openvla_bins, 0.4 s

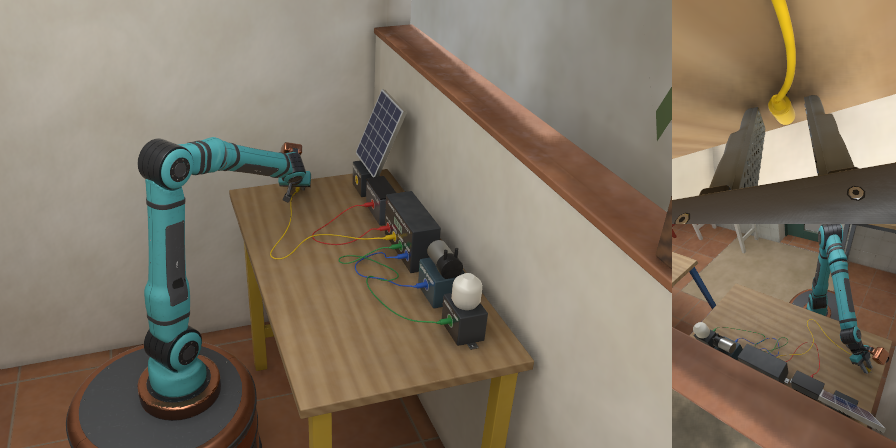R -141 -136 2598, 4 24 97, -100 -3 5, 31. Camera 1248, 0 -85 -52

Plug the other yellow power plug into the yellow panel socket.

128 128 128 129 128 128 1
